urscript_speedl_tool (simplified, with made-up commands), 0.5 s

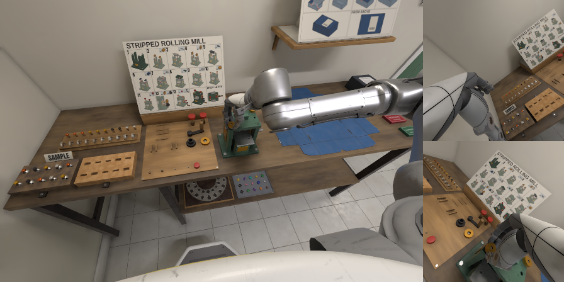R 77 431 424, 0 100 -1, -48 1 88, 16, tips 16 35 134, 25 68 135, 7 66 135, -11 46 60. L -569 160 219, 0 100 0, 16 0 -99, 104, tips 9 10 133, 25 -112 135, 6 -113 135, -11 -113 131. Base. Head -9 51. Camera 606, 0 78 62, 100 0 0

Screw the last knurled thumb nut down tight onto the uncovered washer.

right: speedl(in_tool([0.001, 0.002, -0.003, -0.01, -0.01, 0.85]), a=5)
right: rq_move(252)
right: set_thumb([-0.003, -0.001, 0.002])
right: set_index([0.000, 0.000, 0.000])
right: set_middle([0.000, 0.000, 0.000])
right: set_ring([0.000, 0.000, 0.000])
left: speedl(in_tool([-0.002, -0.001, 0.001, 0.00, 0.00, 0.00]), a=5)
left: rq_move(0)
left: set_thumb([0.000, 0.000, 0.000])
left: set_index([0.000, 0.000, 0.000])
left: set_middle([0.000, 0.000, 0.000])
left: set_ring([0.000, 0.000, 0.000])
set_base([0.000, 0.000, 0.000])
set_head([0.00, 0.00])
